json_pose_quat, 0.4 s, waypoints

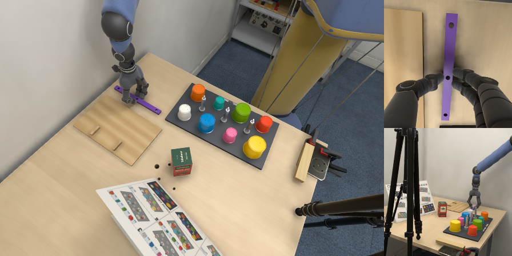R 259 -895 23, -1 1 -100, -87 49 1, 17, tips 0 -20 176, 15 19 178, -15 19 178. Base. Camera 831 -668 783, -49 4 -87, -4 100 7
{"arm": {"position": [0.259, -0.895, 0.023], "rotation": [0.001, 0.505, -0.863, -0.004], "gripper": 0.017, "thumb": [0.000, -0.020, 0.176], "index": [0.015, 0.019, 0.178], "middle": [-0.015, 0.019, 0.178]}, "base": [0.000, 0.000, 0.000]}

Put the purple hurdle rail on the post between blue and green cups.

{"arm": {"position": [0.290, -0.854, 0.069], "rotation": [0.001, 0.508, -0.861, -0.009], "gripper": 0.002, "thumb": [0.000, -0.009, 0.172], "index": [0.015, 0.010, 0.175], "middle": [-0.015, 0.010, 0.175]}}
